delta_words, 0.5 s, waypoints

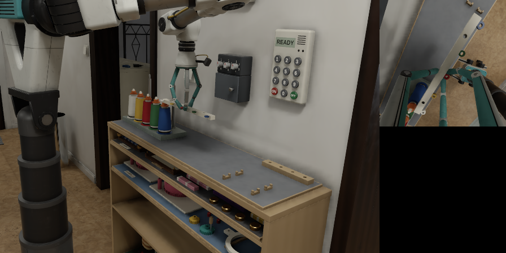R -8 294 1260, 0 100 0, -81 0 -59, 20, tips 0 -18 199, 12 9 198, -12 9 198. Base. Camera 477, 1 28 96, 100 -3 0

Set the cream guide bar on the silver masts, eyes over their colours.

R left 41 up 57 away 123 tipaway 0 close 15t500520494i488484493m510485495 B500500500
